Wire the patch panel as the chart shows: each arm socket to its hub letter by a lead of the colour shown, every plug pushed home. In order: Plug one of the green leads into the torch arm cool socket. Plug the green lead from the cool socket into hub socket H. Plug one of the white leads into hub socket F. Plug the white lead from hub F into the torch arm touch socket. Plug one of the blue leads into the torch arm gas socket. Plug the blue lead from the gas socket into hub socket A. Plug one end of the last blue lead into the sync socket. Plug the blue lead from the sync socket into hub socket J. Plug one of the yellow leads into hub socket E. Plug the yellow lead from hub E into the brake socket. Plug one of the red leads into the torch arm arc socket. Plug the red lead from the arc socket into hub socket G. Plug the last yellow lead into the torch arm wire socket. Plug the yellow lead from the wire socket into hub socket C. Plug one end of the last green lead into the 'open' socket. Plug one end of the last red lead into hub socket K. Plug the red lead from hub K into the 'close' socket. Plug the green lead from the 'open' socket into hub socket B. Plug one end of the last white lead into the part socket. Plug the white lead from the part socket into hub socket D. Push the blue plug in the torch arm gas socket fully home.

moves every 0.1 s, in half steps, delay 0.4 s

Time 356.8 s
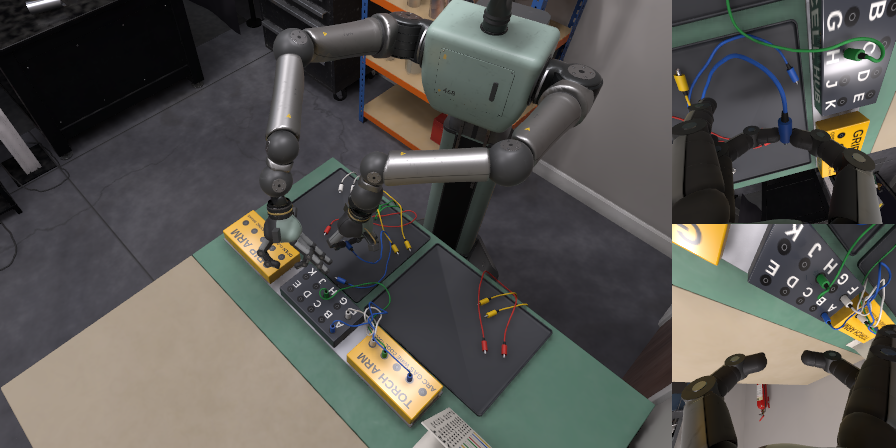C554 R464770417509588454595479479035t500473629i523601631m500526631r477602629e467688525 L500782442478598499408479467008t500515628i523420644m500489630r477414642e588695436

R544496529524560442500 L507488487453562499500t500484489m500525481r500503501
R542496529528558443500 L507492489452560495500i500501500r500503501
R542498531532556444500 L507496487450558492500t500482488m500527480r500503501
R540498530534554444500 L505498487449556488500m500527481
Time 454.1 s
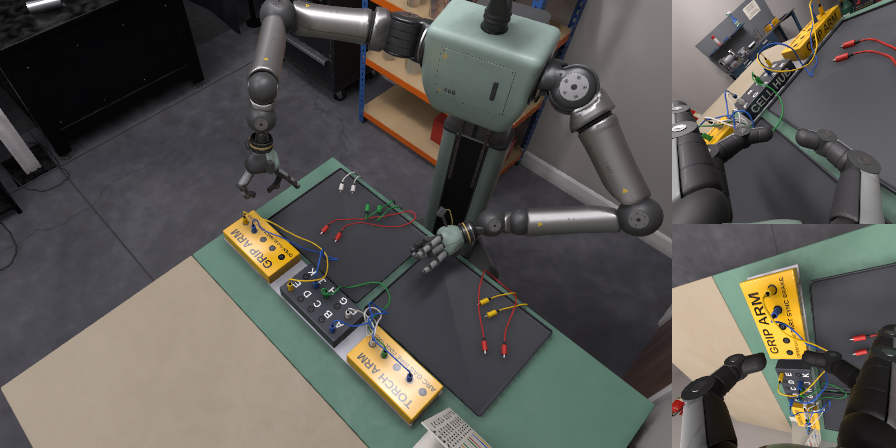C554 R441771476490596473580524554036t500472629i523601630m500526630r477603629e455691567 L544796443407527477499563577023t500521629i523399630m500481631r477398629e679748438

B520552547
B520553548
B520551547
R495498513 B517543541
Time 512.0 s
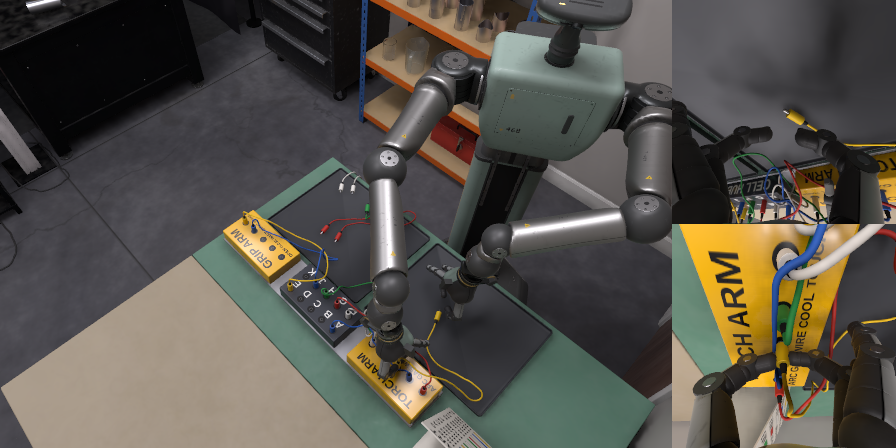C554 R530800364521597488563496578008t500485628i523578645m500511631r477587641e523712444 L564802407479598505512507401023t500521629i523398629m500480631r477398629e649705404

R502498507
R502496507
hold
hold
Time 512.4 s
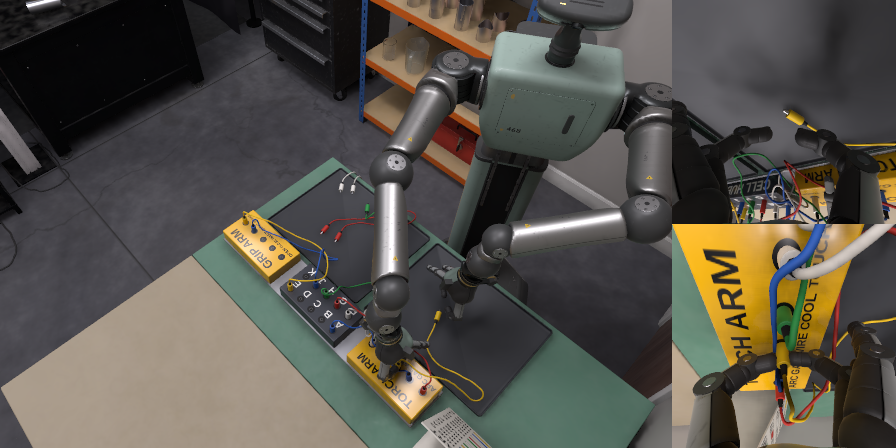C554 R530802364522597489563495578008t500485628i523578645m500511631r477587641e524712444 L564802407479598505512507401023t500521629i523398629m500480631r477398629e649705404

L501498502498480500500
Rt500511492i500506497m500479484r500504497 L498498500498458500500
Rt500499499i500517490m500499495r500508494 L494498499498442500500e486512505
R503498505t500489501i500518489m500514499r500514489 L494498499498432500500
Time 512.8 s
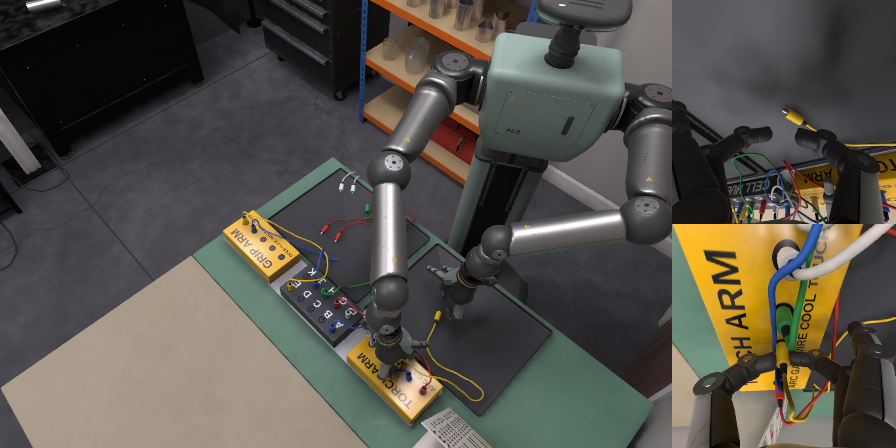C554 R530802364522597489563495578008t500485628i523578645m500511632r477587641e523712444 L564802407479598505512507401023t500521629i523398629m500480631r477398629e649705404

Rt500487502i500513491m500517500 L494498499498428501500
R503496505t500486503i500511491m500516501 L495500497497428505500
R501494506t500488502m500507500 L495500497497436505500
R496486509t500490501m500501500r500506495 L497498497497446505500e484510508
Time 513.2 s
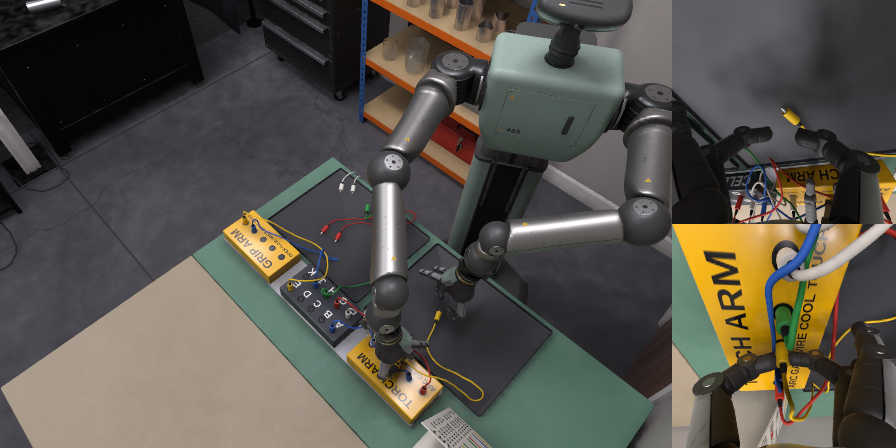C554 R530802364522597489563494578010t500484628i523588640m500511630r477589640e523712444 L563802406479598496545506411023t500521629i523398629m500480631r477398629e647707405

R488468514 L496498499497460505500
R485446519 L498498501497474503500
R482420522t500503500e475444519 L501498502500488502500
R482410522t500505500e475428519
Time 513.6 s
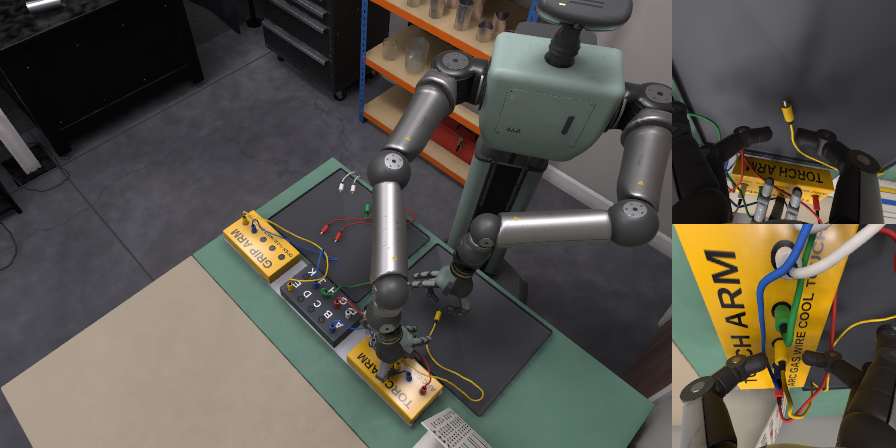C554 R530800365522597489563495578038t500472629i523601630m500527630r477598633e522711445 L562802405482597484583506444023t500521629i523398629m500480631r477398629e643711407

R492440517t500505500
hold
hold
hold
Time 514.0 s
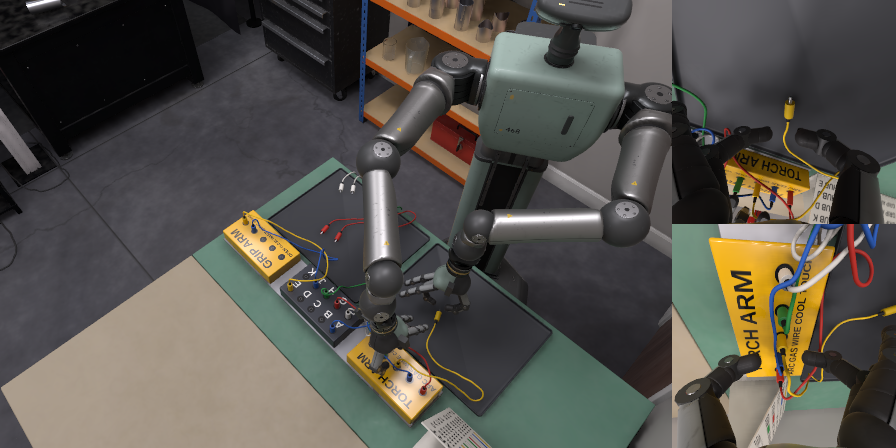C554 R526787368522597489563495578040t500468629i523602629m500526631r477602629e515699450 L561802405483596480591508458023t500521629i523398629m500480631r477398629e642712407

hold
hold
R503496505
L503498503
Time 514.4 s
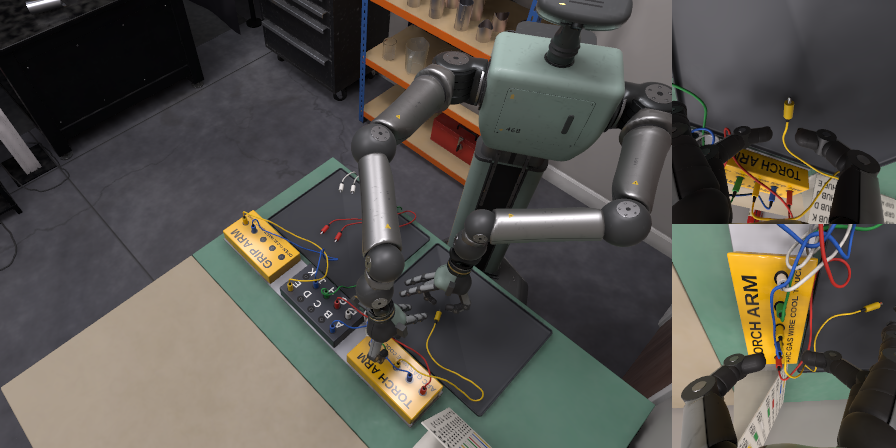C554 R525783369522597489563494578037t500472629i523602629m500526631r477603629e515698450 L561802405482596480591508458023t500521629i523398629m500480631r477398629e642711407

R503498503 L503498503
hold
hold
hold
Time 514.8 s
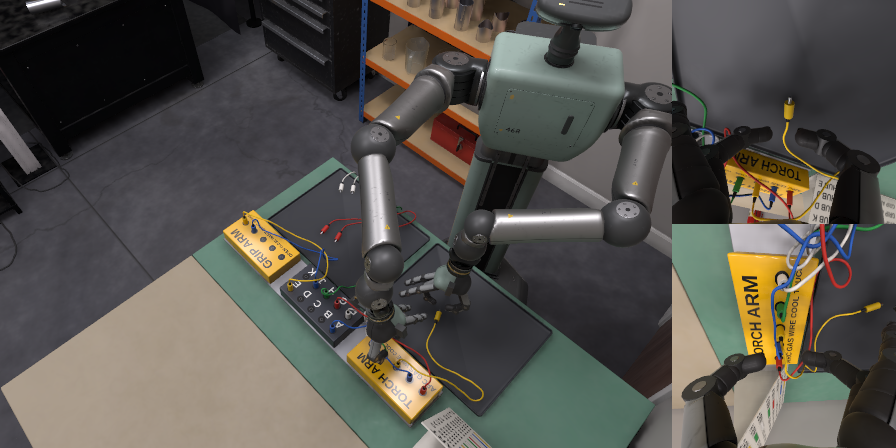C554 R525782369522597489563494578036t500472629i523602629m500526631r477603629e515698450 L561802405482596480590508458023t500521629i523398629m500480631r477398629e642711407

L504526501500498500500
L504550499500496500500
L502550500
L502536500
L504528501
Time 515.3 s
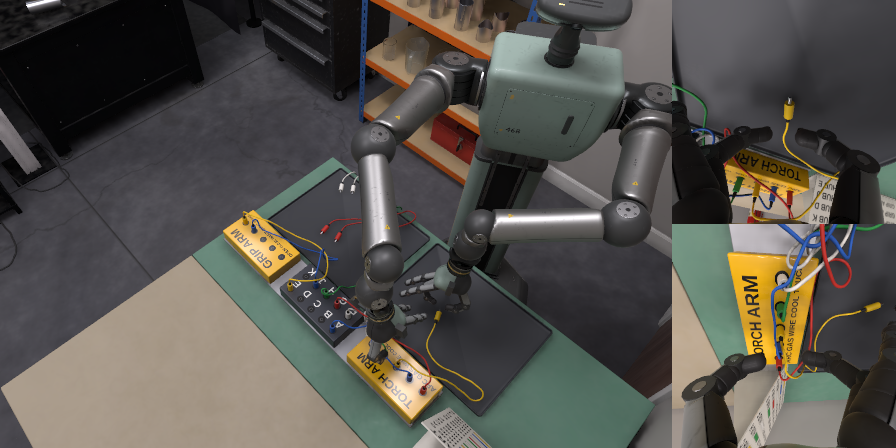C554 R525782369522597489563494578036t500472629i523602629m500526631r477603629e515698450 L561804405483596480591508459023t500521629i523398629m500480631r477398629e642713407

L503524503
L501512502
L501506502
hold
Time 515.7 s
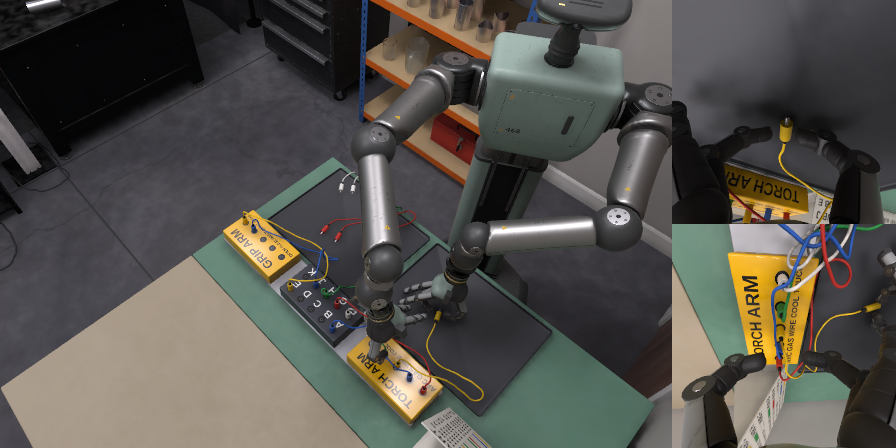C554 R525783369522597489563494578036t500472629i523602629m500526631r477603629e515698450 L561814404483596480591507460023t500521629i523398629m500480631r477398629e641719408

L501504504500500502500t500501502
hold
hold
L501502502m500502500e496496501
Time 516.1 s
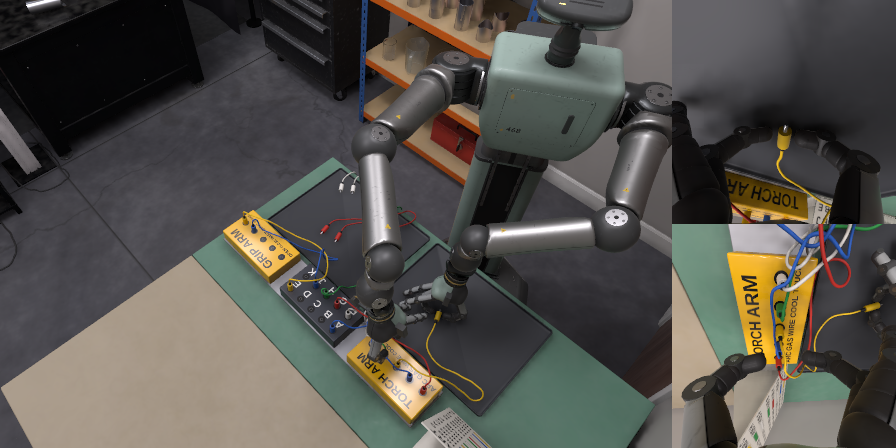C554 R525782369522597489563494578036t500472629i523602629m500526631r477603629e515698450 L561815404483596479591507460022t500520627i523398629m500480631r477398629e641719409

L500500500t500497502m500505500
L500502498m500505500
L500504498t500496501m500505500
Lt500497501m500505500
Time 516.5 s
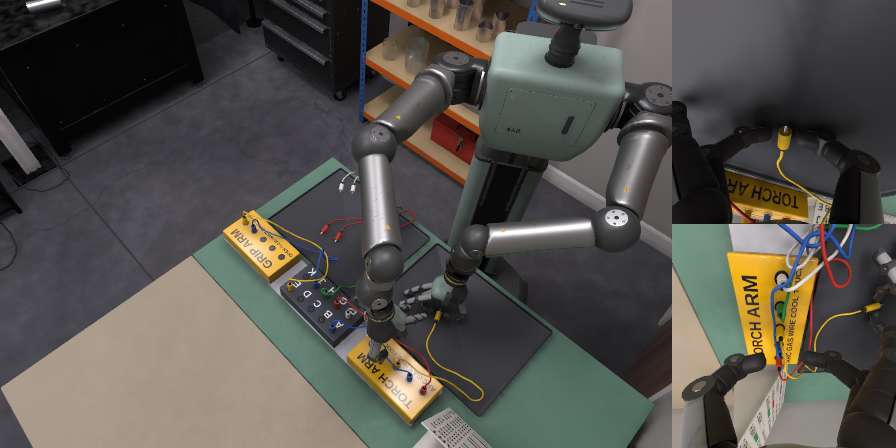C554 R525783369522597489563494578036t500472629i523602629m500526631r477603629e515698450 L561815405483596479591507460022t500520628i523398629m500481631r477398629e641719409

R503498503 L502506500m500505500
Lt500501501m500501500
L501504502t500496498i500502502m500511493r500502502
Lt500490494i500505505m500521486r500506505
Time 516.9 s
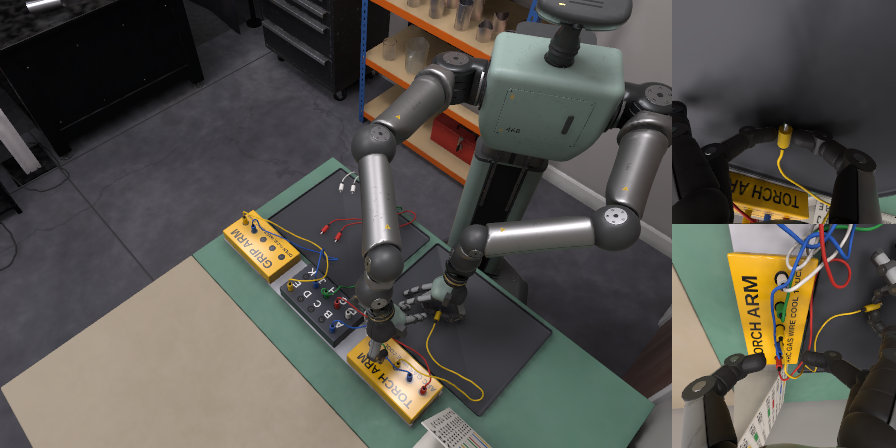C554 R525782369522597489563494578036t500472629i523602629m500526631r477603629e515698450 L561815404483596479591507460012t500516628i523398629m500486631r477398629e641718409

Lt500484490i500506505m500526479
Lt500485491i500506505m500525481r500506505
Lt500483491i500506505m500526481r500506505
R505498505500504500500 Li500506505r500507505
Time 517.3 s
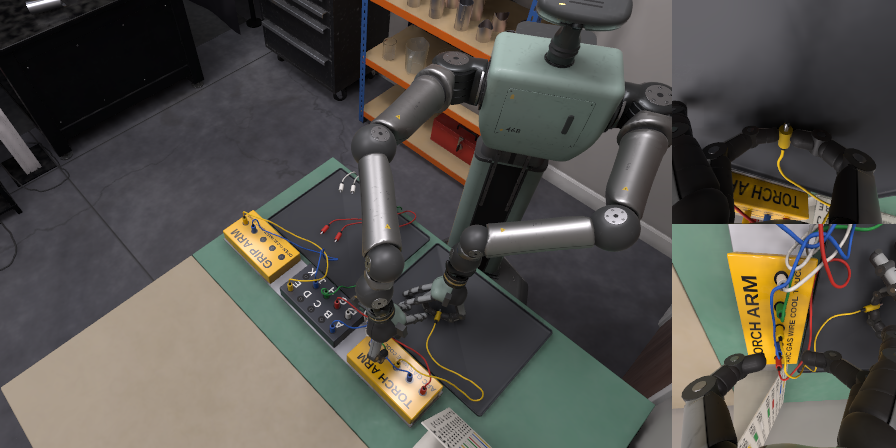C554 R525782369522597489563494578036t500472629i523602629m500526631r477603629e515698450 L561815404483596479591508460008t500515627i523399631m500490629r477399631e641718409

R516498510506522493500 L501496502i500506505r500507505
R529500517514542485500e500504500 L501488502t500484490i500508506
R540500524522558478500e500500502 L504476501m500527479r500505503
R546496530526570475500e492508508 L504466501t500487492i500506504m500523484
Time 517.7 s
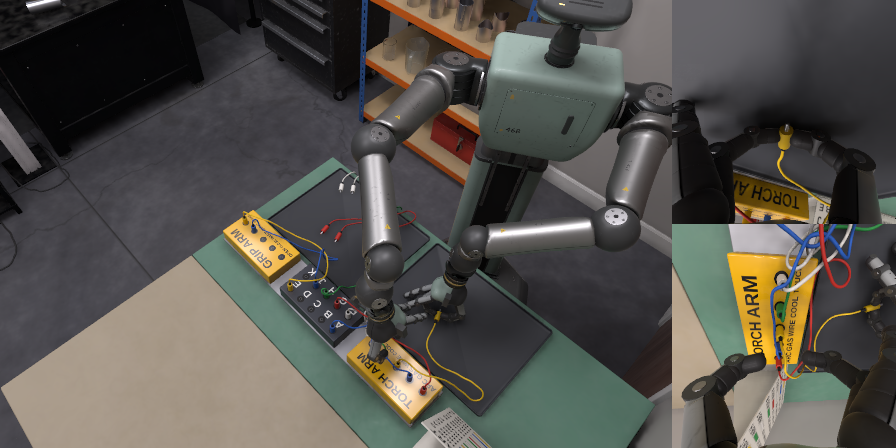C554 R525782369522597489564494577036t500472629i523602629m500526631r477603629e514698451 L561815404482596479591508460007t500514627i523403634m500490630r477407637e641718409

R550498531531574474500e487512509 L504454501t500490494i500504503m500518488r500505503
R548502530535574475500e490516506 L502444500500502502500t500494497m500513493r500505503
R546504530539570476500e496518501 L507454498498514508500i500501500r500504502
R548508530541570477500e497526505 L511468490494530515500t500493496r500501500
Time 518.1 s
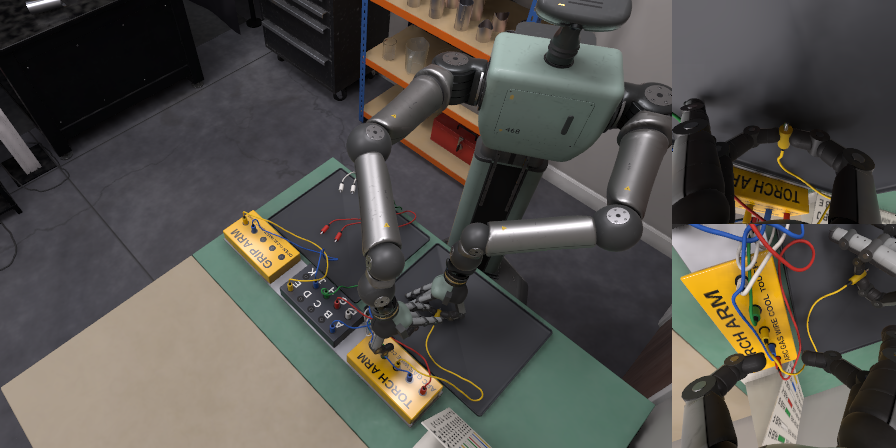C554 R533782374532595492587474542036t500472629i523602629m500526631r477603629e511699453 L561811404482596479591508460007t500514628i523411640m500490630r477414641e642716408

R551510529542570477500e490526506 L516482483491546522500t500492495i500498498m500515491
R551512529546568478500e495530503 L521488480485556529500t500490494m500517489r500501500
R548512530548566481500e495540503 L521490480480558532500t500488492m500520486r500503501
R546512532550564481500e494538507 L521490480476558533500t500487491i500494496m500522484
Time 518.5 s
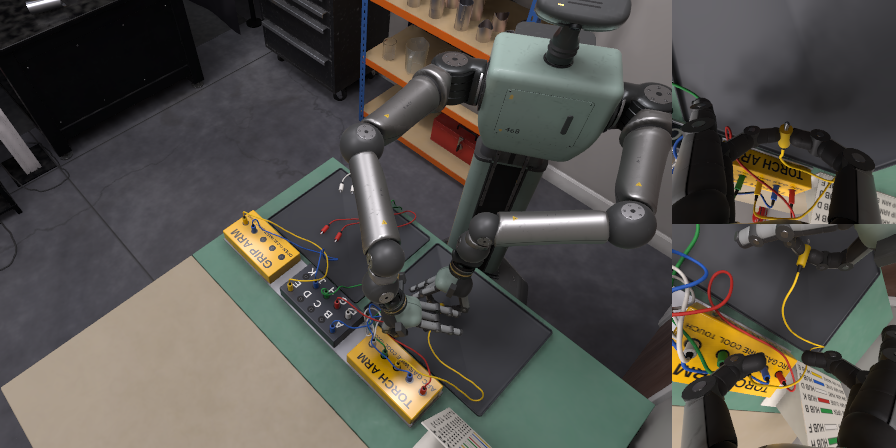C554 R543784380545589497587455482036t500472629i523602629m500526631r477603629e508702456 L561802403474594480585512449007t500515628i523416643m500490631r477418644e649711404

R544508529552562482500e497530503 L519488480471556534500t500485490m500524482r500503501
R546512530556560482500e504538501 L519492480469552536500t500483489m500527479
R543510527551554485500e500538500 L519492482469546534500i500495497
R536508523544544488500e499522504 L516492485472536530500t500482488m500528479
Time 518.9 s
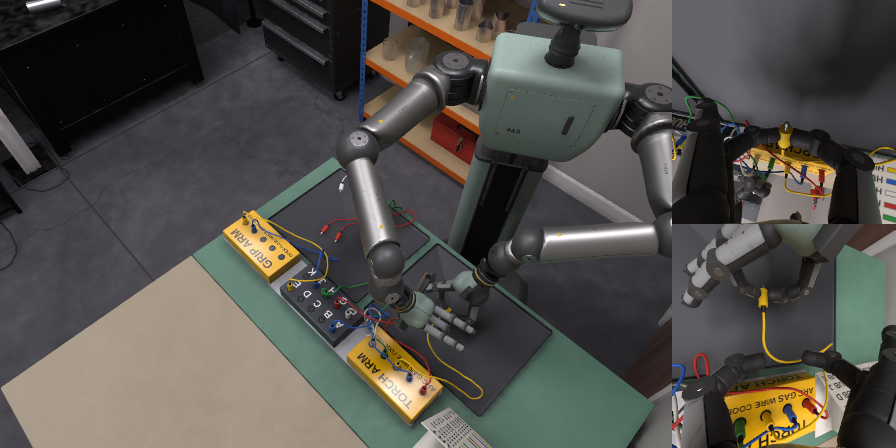C554 R554786386558581501557461428036t500472629i523602629m500526631r477603629e505710458 L564799398446583484552518417007t500514628i523417644m500490630r477420644e673712398

R524506518533532491500e500514500 L511494488478526523500
R518504512522520495500 L508498494484516515500
R510502509511510496500 L502498499492508506500t500484489m500526480
R503500505 Lt500487492i500501500m500522485r500503501
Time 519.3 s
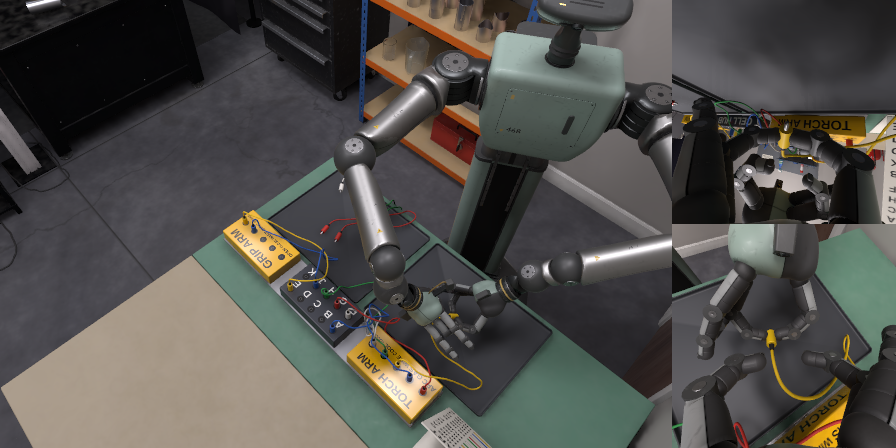C554 R563788391568573506518490402036t500472629i523602629m500526631r477603629e504716460 L567797394424564490517506402007t500514628i523414642m500490631r477422645e691717399

L501498502500500502500t500490494i500502501m500517489r500505502
Lt500492495i500501500m500514491r500503501
Li500497498r500499500
Lt500491495i500495497
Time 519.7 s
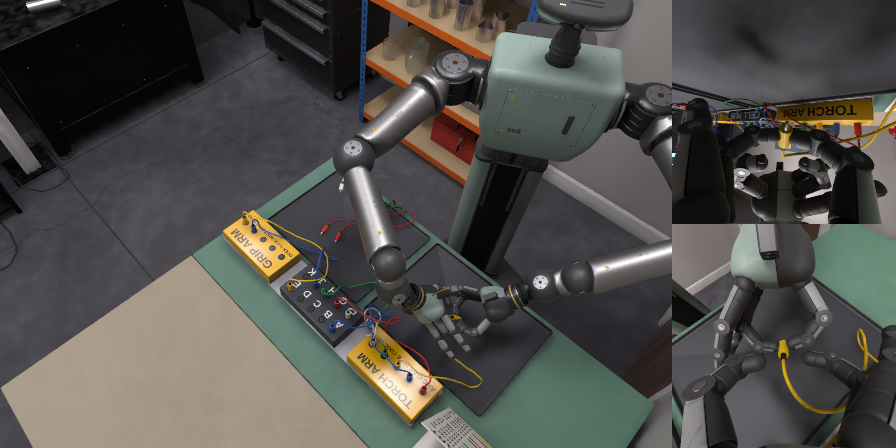C554 R565789393571571507509500400036t500472629i523602629m500526631r477603629e504718461 L568797393419558492509500400007t500514628i523413641m500490631r477423645e694718400

hold
L500500500
R500498500
hold
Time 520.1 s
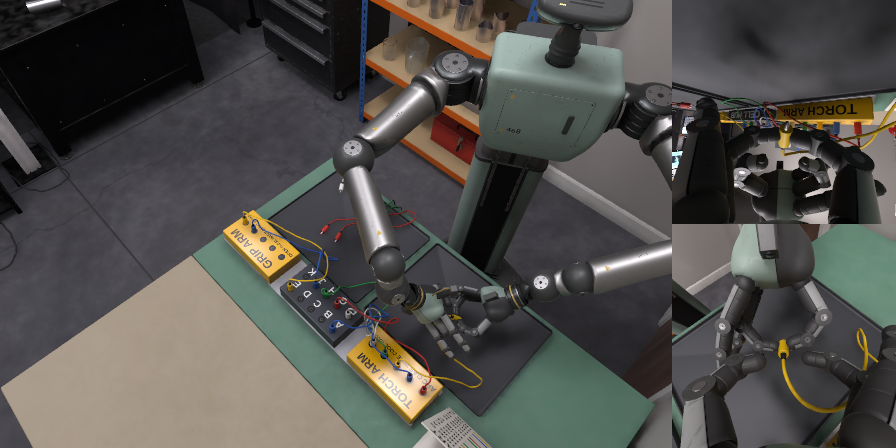C554 R565789393571571506509500400036t500472629i523602629m500526631r477603629e504718461 L568797393419557492509500400007t500514628i523417643m500490631r477424646e694719400

hold
Li500498498r500499499
hold
R504484501500502500500 L506494493490500500500
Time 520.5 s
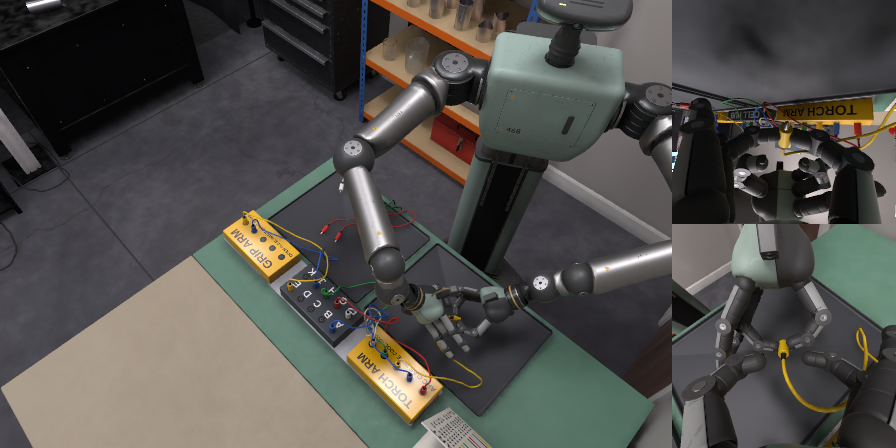C554 R565789392571571506509500400036t500472629i523602629m500526631r477603629e504718461 L568797393419558492509500400007t500514628i523414642m500490631r477424646e694719400

R507456496503506497500 L517484479474500498500
R513434487508514494500 L528474468456500496500
R522428478513522489500 L537468457442500494500
R531434466519532482500 L540466452434500490500t500490494m500516490
R538450452524540475500 L541464450435498487500t500488493m500519488e510478500
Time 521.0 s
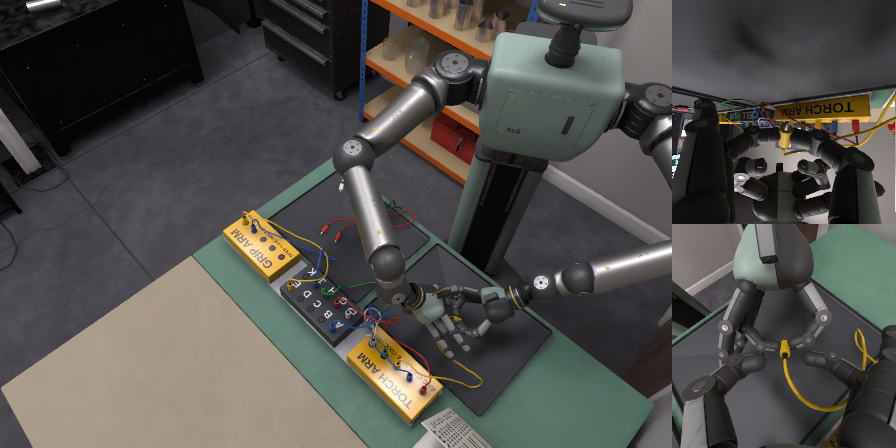C554 R565785391571570506507501400036t500472629i523602629m500526631r477603629e504717461 L569796391419557487509490401007t500514628i523416643m500490631r477423645e696718400

R542464444530542470500 L538468454440496484500t500487492m500521486
R544474445532542469500 L533474458446496483500t500485490m500524483
R535502455527534474500 L526482467459496484500t500483489m500526481e511514505
R523540473517522481500 L519488480472498489500t500482487m500528478e513522505
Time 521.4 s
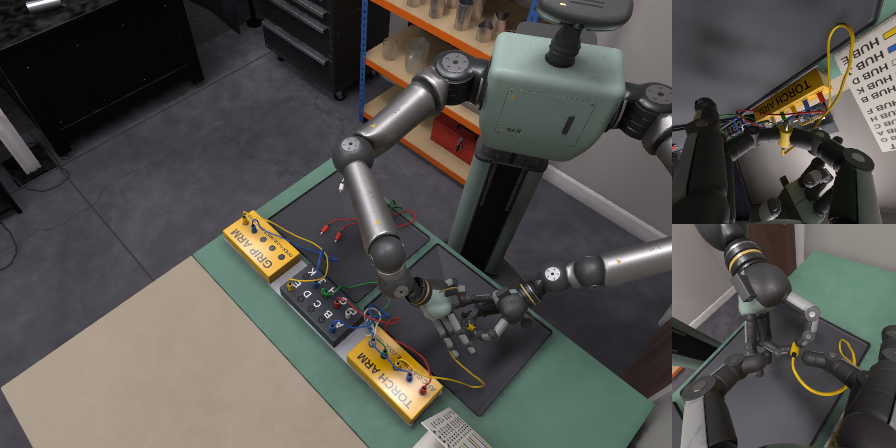C554 R571771383580560497485515402036t500472629i523602629m500526631r477603629e504719461 L578788380423550461507446416007t500514628i523417643m500490631r477423645e700713400

R513556487509512490500 L513494491483498494500
R505544495503508495500 L505498497t500483488m500527480r500500501
R502522499501504496500 Lt500487491i500496498m500522485r500502501
R501510502 Lt500490494i500497498m500517490r500505502
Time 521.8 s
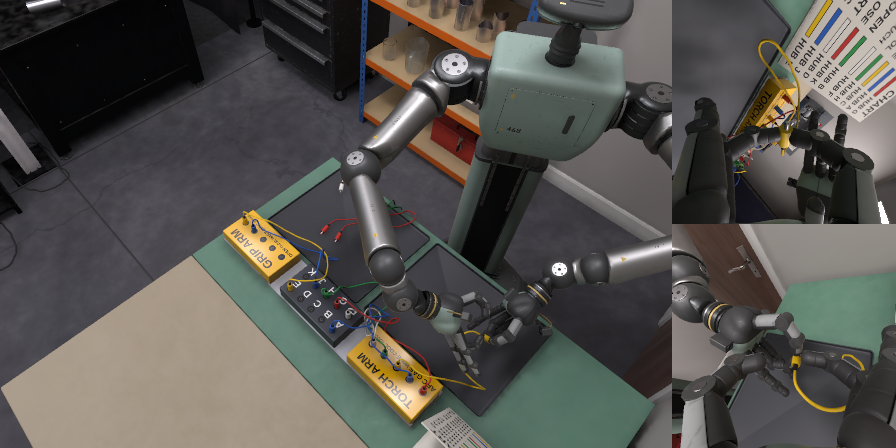C554 R579772373588545487467539414036t500472629i523602629m500526631r477603629e509728458 L583784372429544445501422437007t500514628i523417643m500490631r477423645e703713401

Lt500491495i500497498m500514492r500503501
L501498502498500500500i500498498r500499500
Li500501500
L501498502500500500500
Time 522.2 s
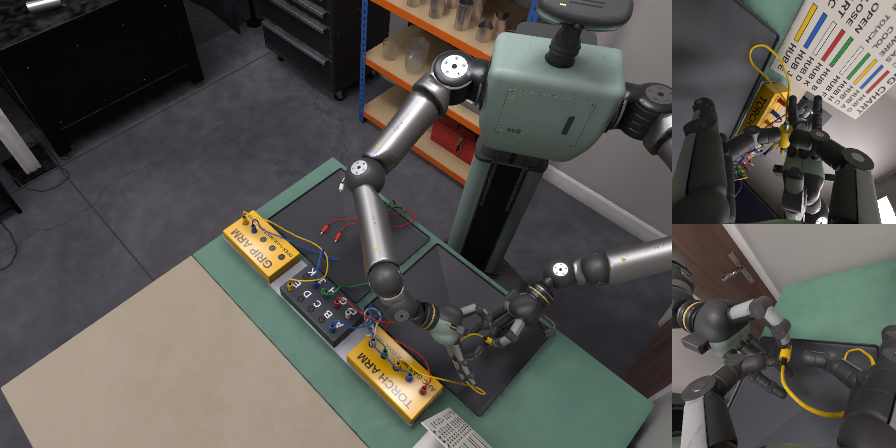C554 R580779372589543485466542416036t500472629i523602629m500526631r477603629e511733458 L584784371430543443500420440007t500514628i523415642m500490631r477425646e703714401

R505504503500506502500t500502500m500497500 Li500505502r500499499
R511514505499518506500t500504500m500495500
R515518506496524507500m500495500e476536541 Li500505502
R516516504496522507500t500504500m500495500e483530537 Li500504502
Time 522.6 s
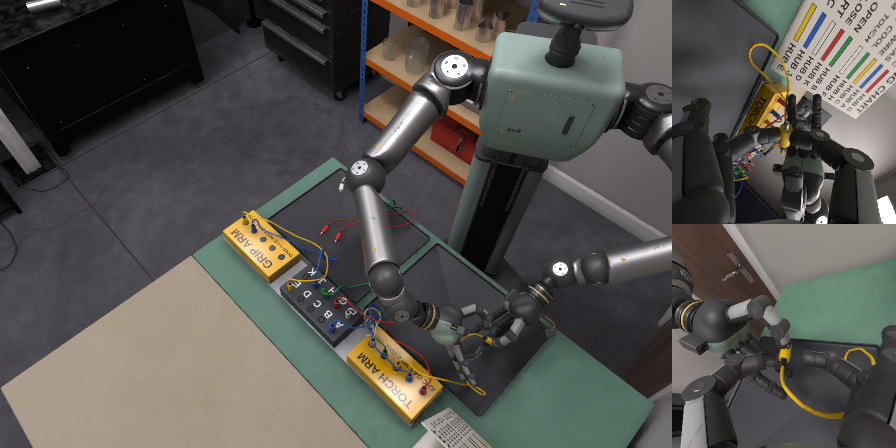C554 R580779372589543485466541416036t500472629i523602629m500526631r477603629e511733458 L584784371430543443500420440007t500514629i523415642m500490631r477423646e703714401

R514512503497516505500m500495500
R512510501t500503499m500495500
Rt500504499m500495500
Rm500495500
